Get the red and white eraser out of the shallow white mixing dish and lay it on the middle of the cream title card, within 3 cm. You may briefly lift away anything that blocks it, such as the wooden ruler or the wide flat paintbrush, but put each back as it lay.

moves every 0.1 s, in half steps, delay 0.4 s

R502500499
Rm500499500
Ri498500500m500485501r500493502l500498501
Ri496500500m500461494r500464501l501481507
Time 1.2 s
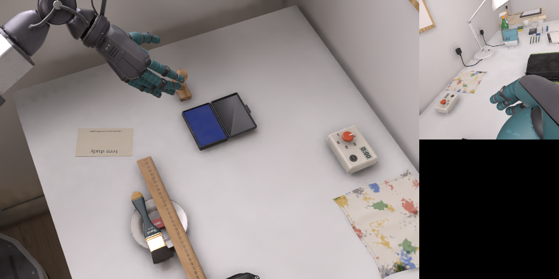C558 R484720428568563538545505411093t515490622i521603619m504605623r487605619l472601598e418697417

Ri495500500m501442477r501442485l504457503
Rm502448466r503438464l509439482
Rm502469470r504460461l509451468
Ri499500500r503483471l507473470
Rm501497493r501497489l503492483
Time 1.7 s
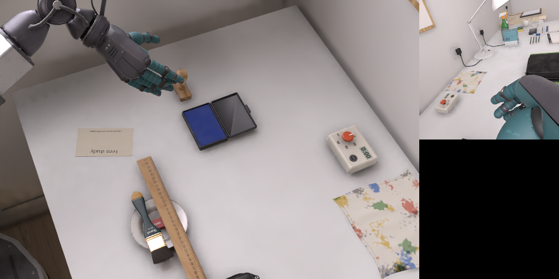C558 R484720428568563538545505411080t515490622i518603619m504568618r487572621l473583605e418697417

Rr500499495
Rr500499497
Rl501500499
R502502499l501500499
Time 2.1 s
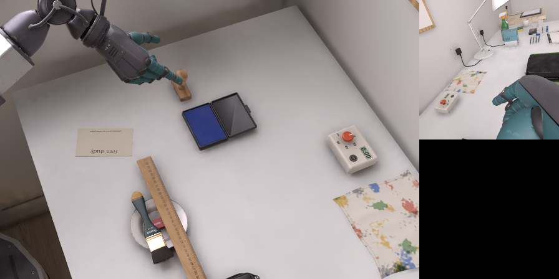C558 R484720428568563538545505411065t515490622i516603619m506537588r491532581l481533574e418697417

Re499498498
hold
Re500498500
R503502500e502498499
Re500496500
Re500496500
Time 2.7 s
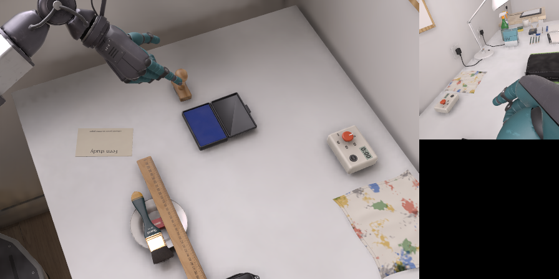C558 R484720428568563538545505411065t515490622i516603619m506537587r491531579l482532571e418697417

Re499494498
Re499494498
Re499494498
Re499492498
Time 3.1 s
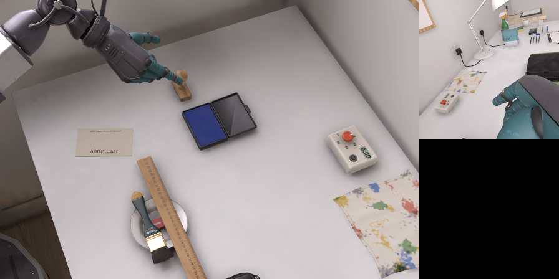C558 R484720428568563538545505411065t515490622i516603619m506537587r491531579l482532571e418696417

Re499492498
Re499492498
Re499492498
Re500492500
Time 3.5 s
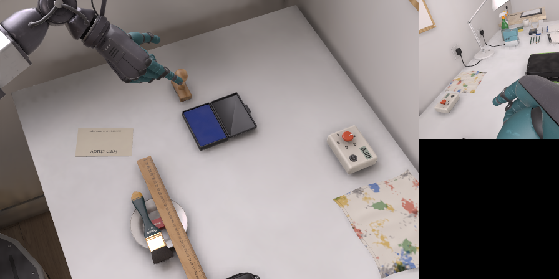C558 R484720428568563538545505411065t515490622i516603619m506537587r491531579l482532571e418695417

Re502492499
Re502492499
Re502492499
Re502490499
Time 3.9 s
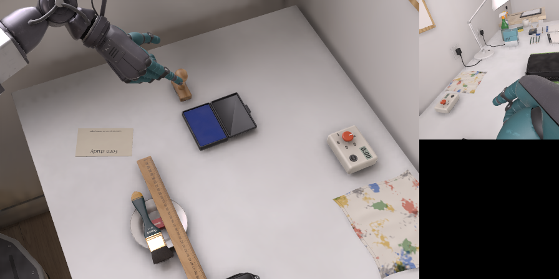C558 R484720428568563538545505411065t515490622i516603619m506537587r491531579l482532571e417693416

Re502492499
R503502500e502492499
Re502492499
Re500490500
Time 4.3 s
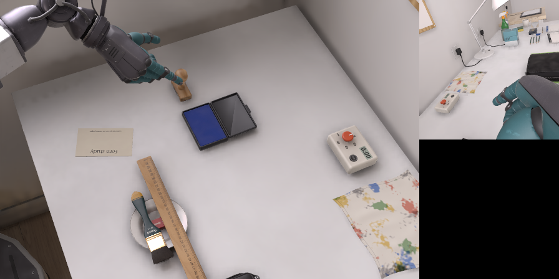C558 R484720428568563538545505411065t515490622i516603619m506537587r491531579l482532571e417691416

Re502490499
Re502490499
Re502490499
Re502490499
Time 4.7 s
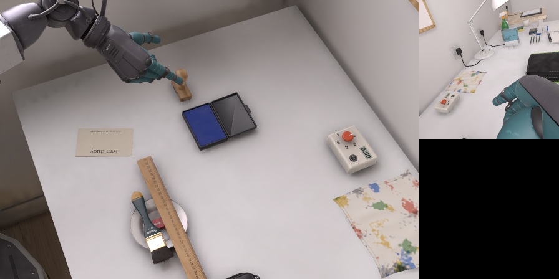C558 R484720428568563538545505411065t515490622i516603619m506537587r491531579l482532571e417690416

Re502490499
Re502490499
R502500499e502492499
Re503492500
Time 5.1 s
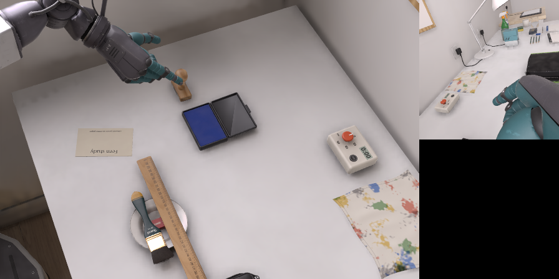C558 R484720428568563538545505411065t515490622i516603619m506537587r491531579l482532571e417688416

R502498499e502492499
hold
Re502494499
hold
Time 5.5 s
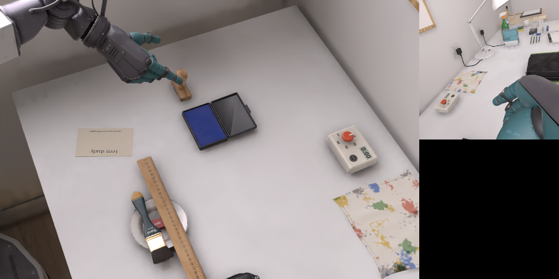C558 R484720428568563538545505411065t515490622i516603619m506537587r491531579l482532571e417686416

Re503494500
hold
Re502496499
hold
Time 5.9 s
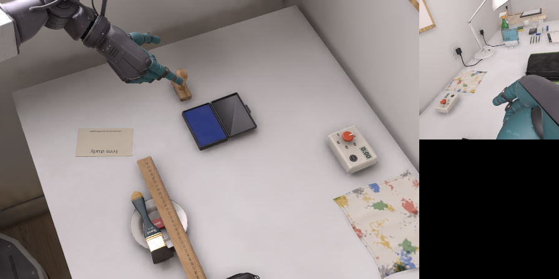C558 R484720428568563538545505411065t515490622i516603619m506537587r491531579l482532571e418685417

hold
hold
hold
R501502492494496502500t500503500i500498501
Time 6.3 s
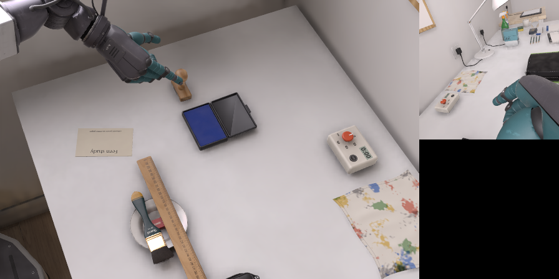C558 R484720428568563538545505411065t515490622i516603619m506537587r491531579l482532571e418685417

R500506484487492506500t500506500i500495502
R498512476479486509500t500509500i500492502
R498514471475484510500t500511500i499490503
R498516471472482510500t500511500i499490502
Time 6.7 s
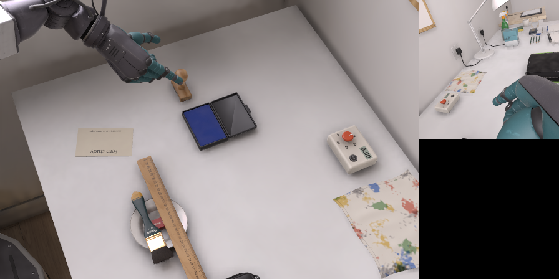C558 R484720428567564538546504411064t515491622i516603619m506537587r491531579l482532571e418685416

R498516471472482510500t500512500
R498514471472482510500t500511500i500493501
R497514474472482510500t500508500i500492501
R497514474472482510500t500506500i500490501
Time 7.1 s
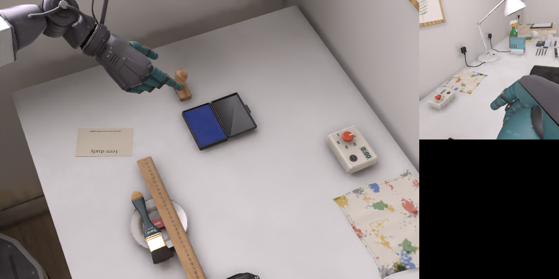C558 R483724422558575532556492418047t515502622i515592622m506537587r491531579l482532571e417686411

R497514474472482510500t500504500i500489501
R497516474472482510500t500504500i500488500
R498516476472482510500t500505500i500492500
R498516476472482510500t500506500i500495500
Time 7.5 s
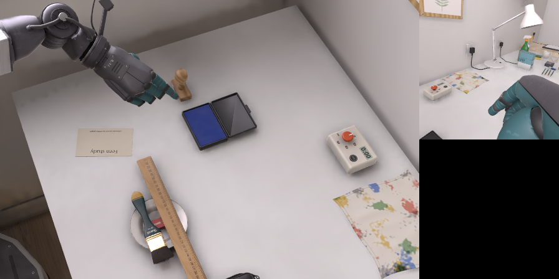C558 R481727416549584523568480430031t515513622i515583623m506537587r491531579l482532571e417686407

R498516476473484511500t500507500i500497500
R497514477473484511500t500507500
R497516477472482510500t500501499i500494499m500499499r500500499
R497516477472482510500t501507497i502488498m500498496r500499496l501500497
